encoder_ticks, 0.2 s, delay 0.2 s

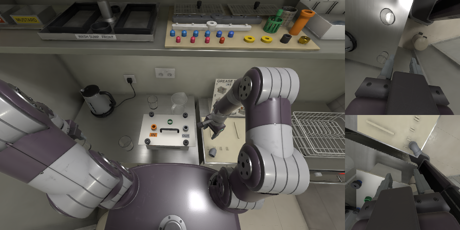R joints 2 7 45 108 2 21 53, 355 -196 229, 0 1 -100, -84 -54 -1, 60. L joints 54 -10 27 120 1 42 -136, 216 402 361, 1 0 -100, -99 -16 -1, 44. Torso joints 942. Base. Camera 12 3 906, 55 2 -83, 3 -100 0
2073,2132,2554,3271,2074,2282,2653,60,2665,1938,2359,3416,2057,2523,503,44,942,0,0,2048

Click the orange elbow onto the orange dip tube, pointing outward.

2293,2187,2571,3236,2051,2245,2497,60,2665,1938,2359,3416,2056,2522,505,44,942,0,0,2048
